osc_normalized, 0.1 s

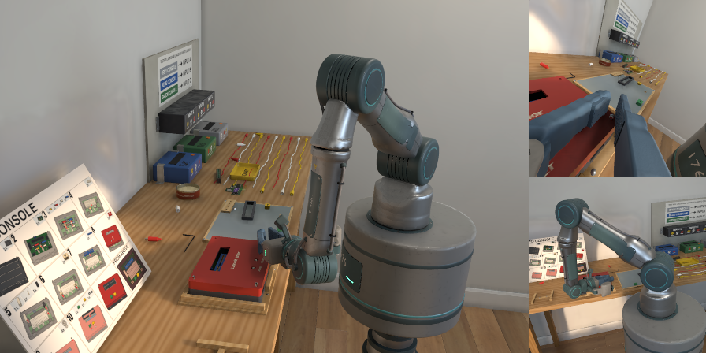R 393 24 64, 15 -97 -19, -99 -16 2, 13. Base. Camera 680 1176 660, -21 -91 -35, -98 21 4

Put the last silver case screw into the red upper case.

[-0.001, 0.000, 0.028, 0.000, 0.000, 0.000, 0.71, 0.000, 0.000, 0.000]
